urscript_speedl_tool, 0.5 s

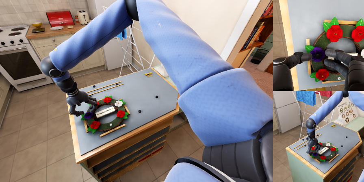R -316 613 468, 10 99 6, 90 -12 42, 34, tips 0 -29 158, 15 28 160, -15 27 160. Base. Camera 682, 0 68 74, 100 0 0

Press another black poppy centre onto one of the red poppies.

speedl(in_tool([0.216, 0.036, 0.007, 0.15, 0.00, -0.07]), a=5)
rq_move(197)
set_thumb([0.000, 0.000, 0.000])
set_index([0.000, 0.000, 0.000])
set_middle([0.000, 0.000, 0.000])
set_base([0.000, 0.000, 0.000])
